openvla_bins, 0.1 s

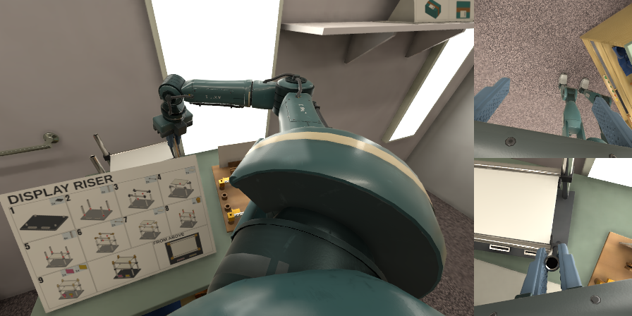R -218 -55 646, -26 59 77, 67 -46 58, 15. L -495 351 -6, 0 78 62, 44 -56 71, 110. Base. Head -64 38. Camera 572, 0 -79 -62

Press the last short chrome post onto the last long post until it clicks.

128 124 125 128 128 128 0 128 128 128 128 128 128 255 128 128 128 128 128
